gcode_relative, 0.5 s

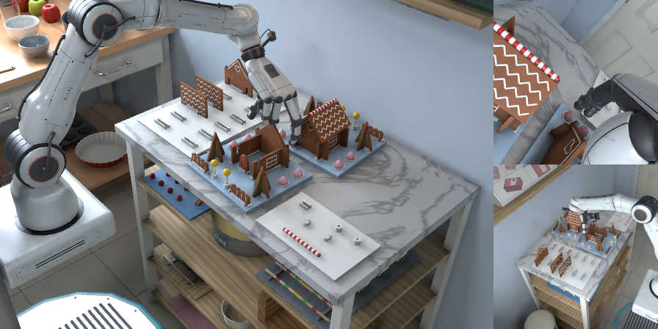R 656 -199 119, -11 0 -99, 6 -100 -1, 136, tips 21 -16 175, 34 149 177, 9 149 178, -14 57 93, -31 56 85. Base. Camera -324 -1167 1031, 54 59 -61, 74 -67 1

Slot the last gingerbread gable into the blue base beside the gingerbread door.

G91 G1 X2.8 Y3.8 Z5.6 A0.0 B0.1 C1.0 S127.5
M100 (thumb) -0.1 11.0 1.4
M100 (index) 0.8 -10.4 0.9
M100 (middle) 0.1 -7.4 0.0
